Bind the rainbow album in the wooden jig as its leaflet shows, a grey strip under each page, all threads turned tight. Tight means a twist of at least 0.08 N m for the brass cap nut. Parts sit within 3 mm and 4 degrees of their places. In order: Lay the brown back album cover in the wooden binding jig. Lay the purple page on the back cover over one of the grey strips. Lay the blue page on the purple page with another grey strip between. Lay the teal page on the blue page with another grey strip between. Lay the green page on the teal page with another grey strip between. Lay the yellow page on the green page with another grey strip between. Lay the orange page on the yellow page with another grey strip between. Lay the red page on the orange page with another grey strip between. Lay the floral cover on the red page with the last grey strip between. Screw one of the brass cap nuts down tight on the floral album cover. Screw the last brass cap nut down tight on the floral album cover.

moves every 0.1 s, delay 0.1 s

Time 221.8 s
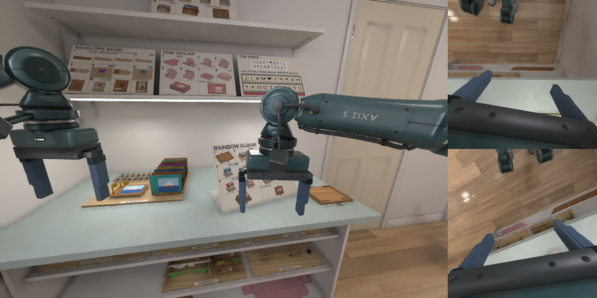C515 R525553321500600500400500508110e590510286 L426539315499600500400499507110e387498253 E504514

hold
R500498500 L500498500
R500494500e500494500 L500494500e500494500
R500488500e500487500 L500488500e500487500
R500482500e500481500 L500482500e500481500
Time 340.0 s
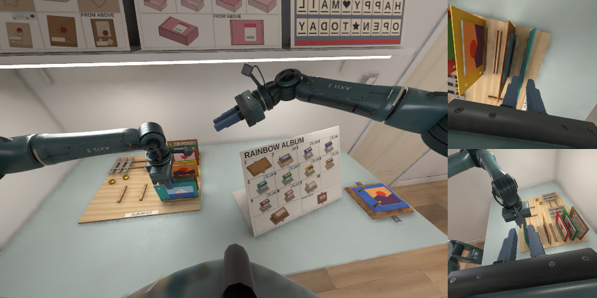C539 R493556346413549490488501599021e593528298 L452612337499600508511508401016e388545294 E504539

L500517501
L500510501
L500505500
hold
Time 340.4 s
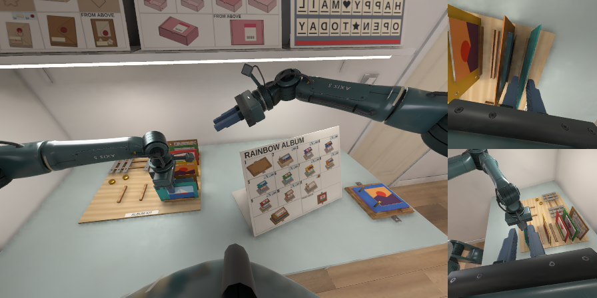C539 R493556346413549490488501599021e593528298 L452617338499600508511509401016e389547295 E504539

L500500500
L500500500500499500484
hold
hold
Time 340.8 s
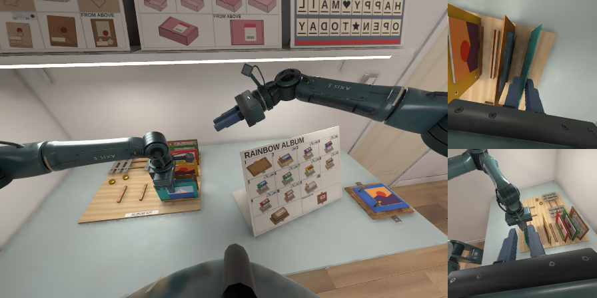C539 R493556346413549490488501599021e593528298 L452617338499600508511509401007e389547295 E504539

L500499501
hold
hold
hold
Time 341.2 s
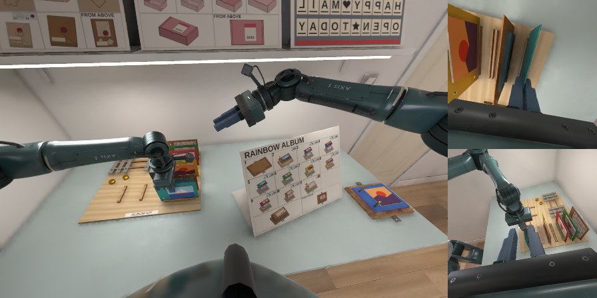C539 R493556346413549490488501599021e593528298 L452617337499600507511507401003e389547295 E504539

R494505501 L500496502
R487512502 L500491502
R480520504500499500500 L500482501
R476524505 L500473501
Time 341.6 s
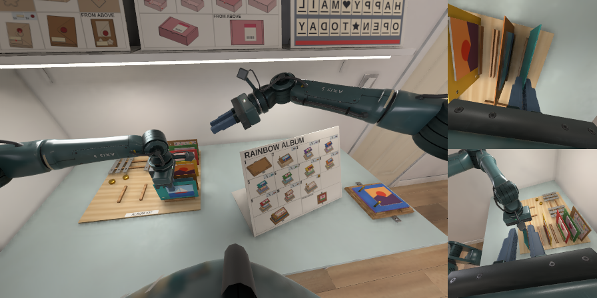C539 R488560347413549489488501599021e590531301 L452613337499600507511507401003e389546295 E504539

R480520503 L500461501
R487513501 L500451500500501500500
R495505501 L501450501500501498500
L502455503499500495500e498482497
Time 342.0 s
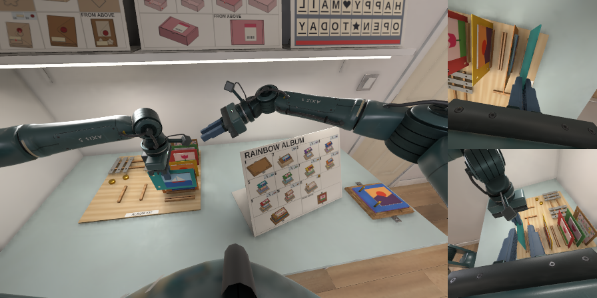C539 R482566348413549489487501599021e585534303 L452597338500600509511509401003e388541294 E504539

L504465505498500490500
L505472507498500486500
L506479508498501483500
L507483509498501482500
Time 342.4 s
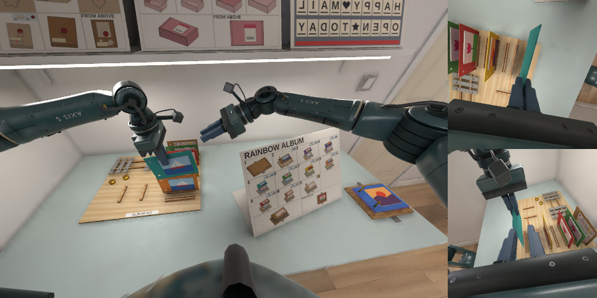C539 R482567348413549489488501599021e585534303 L454582340519598506511504401003e385536291 E504539

R500500500 L507487508499500483500
L505489506499500487500
L503493504499500492500
L502497503500500496500
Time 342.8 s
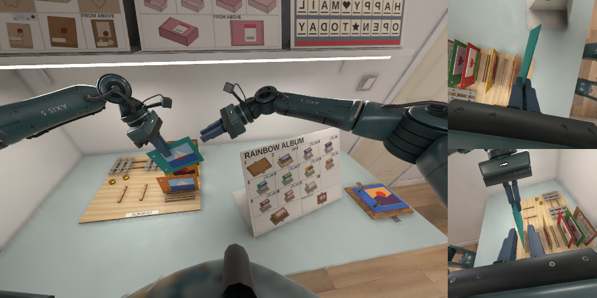C539 R482567348413549489488501599021e585534303 L456577343537593505511500401003e383538288 E504539

L501500501500500498500
hold
hold
R497501498
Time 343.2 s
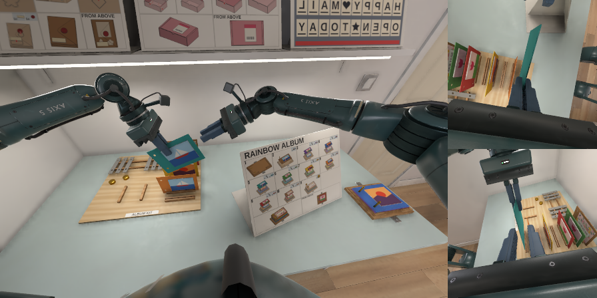C539 R482567348413549489488501599021e585534303 L456577343539592504511500401003e382538288 E504539

R494503495499500500500
R489506492
R485507492498500500500
R483508493
